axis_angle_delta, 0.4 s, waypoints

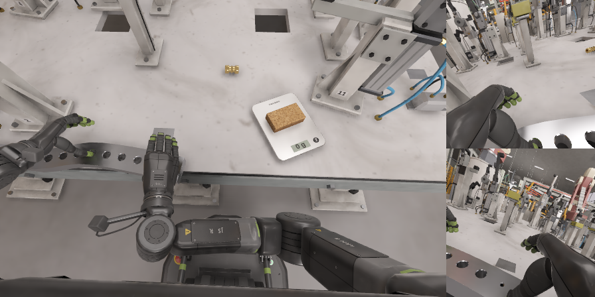R 357 200 87, 55 31 -78, 83 -10 55, 96, tips 15 -11 123, 21 105 124, 4 106 125, -13 106 122, -28 103 102. L 431 428 48, 26 -37 -89, -96 -16 -21, 84, tips 15 4 124, 21 -95 126, 4 -95 125, -13 -96 122, -27 -96 107. Camera 178 6 586, 40 2 -92, 4 -100 -1

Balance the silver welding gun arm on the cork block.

right position: 0.1 -0.1 0.0; rotation: -0.01 0.31 -0.95 0.1; thumb: 0.0 0.0 0.0; middle: 0.0 0.0 0.0
left position: -0.1 0.7 1.8; rotation: 0.36 -0.75 0.56 0.2; gripper: 6.2; thumb: 0.0 -1.2 0.1; index: 0.0 0.5 0.1; middle: 0.0 0.3 0.0; ring: 0.0 0.1 0.0; little: 0.0 0.0 0.0
